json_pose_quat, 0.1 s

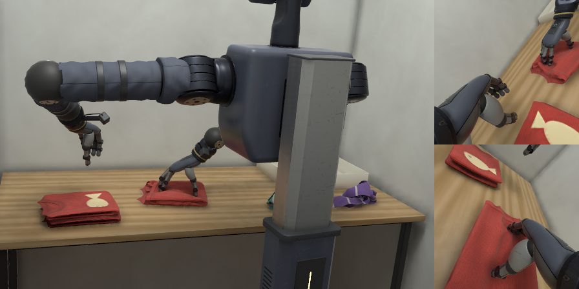R 469 91 19, 1 0 -100, 52 86 1, 96, tips 16 -8 123, 21 106 124, 4 106 125, -12 107 121, -28 104 103. L 482 379 154, 14 -10 -98, -80 58 -18, 49, tips 15 -15 125, 21 -79 126, 4 -79 126, -13 -80 122, -28 -82 109. Base. Camera -1074 692 610, 88 -41 -24, -41 -91 7
{"right": {"position": [0.469, 0.091, 0.019], "rotation": [0.003, 0.269, 0.963, 0.003], "gripper": 0.096, "thumb": [0.016, -0.008, 0.123], "index": [0.021, 0.106, 0.124], "middle": [0.004, 0.106, 0.125], "ring": [-0.012, 0.107, 0.121], "little": [-0.028, 0.104, 0.103]}, "left": {"position": [0.482, 0.379, 0.154], "rotation": [0.041, -0.454, 0.887, -0.079], "gripper": 0.049, "thumb": [0.015, -0.015, 0.125], "index": [0.021, -0.079, 0.126], "middle": [0.004, -0.079, 0.126], "ring": [-0.013, -0.080, 0.122], "little": [-0.028, -0.082, 0.109]}, "base": [0.000, 0.000, 0.000]}

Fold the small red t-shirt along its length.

{"right": {"position": [0.460, 0.088, 0.019], "rotation": [0.003, 0.222, 0.975, 0.003], "thumb": [0.015, -0.008, 0.123], "index": [0.022, 0.107, 0.124], "little": [-0.028, 0.105, 0.102]}, "left": {"position": [0.482, 0.380, 0.153], "gripper": 0.050, "index": [0.021, -0.080, 0.126], "middle": [0.004, -0.079, 0.125], "little": [-0.028, -0.081, 0.109]}}
